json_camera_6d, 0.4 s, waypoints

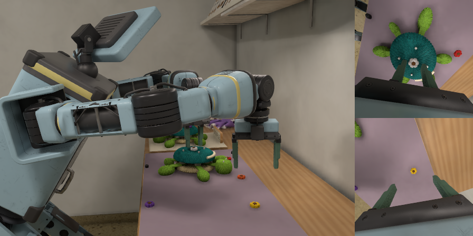R 214 125 895, 4 98 19, 99 -1 -14, 96. L 62 94 1212, 3 98 19, 94 -9 32, 38. Base. Camera 440, -3 -98 -19
{"right": {"position": [0.214, 0.125, 0.895], "rotation": [0.137, -0.192, 0.972, 0.990, -0.011, -0.142], "gripper": 0.096}, "left": {"position": [0.062, 0.094, 1.212], "rotation": [-0.332, -0.173, 0.927, 0.943, -0.092, 0.320], "gripper": 0.038}, "base": [0.000, 0.000, 0.000]}

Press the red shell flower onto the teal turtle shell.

{"right": {"position": [0.214, 0.125, 0.895], "rotation": [0.137, -0.192, 0.972, 0.990, -0.011, -0.142], "gripper": 0.096}, "left": {"position": [0.136, 0.070, 1.257], "rotation": [0.053, -0.187, 0.981, 0.998, -0.014, -0.057], "gripper": 0.041}, "base": [0.000, 0.000, 0.000]}
